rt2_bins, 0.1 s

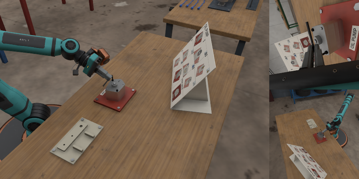R 439 229 113, 85 20 -48, -47 -11 -88, 4. Camera 1056 -419 815, -44 61 -66, 81 59 1

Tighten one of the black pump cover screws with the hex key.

0 127 128 128 126 128 116 255
